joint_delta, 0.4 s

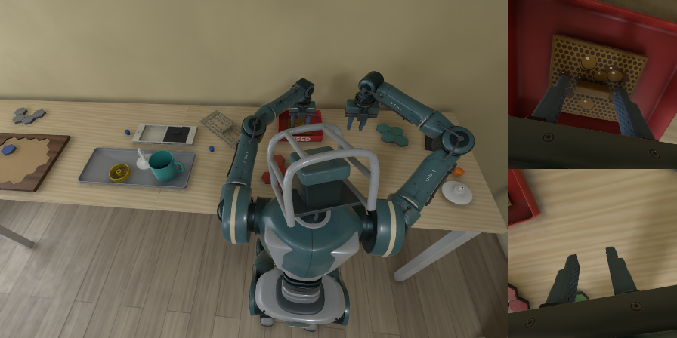R joints 122 39 -100 92 -67 99 -127, 467 -187 162, 3 0 -100, -1 -100 0, 34. L joints 101 -2 -104 40 107 -88 44, 599 16 34, 3 0 -100, 4 -100 0, 56. Torso joints 265. Base. Camera -318 87 954, 57 10 -81, 11 -99 -5

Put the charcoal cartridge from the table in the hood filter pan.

R510545479491468516570526 L536487528463504447477500 B500500500
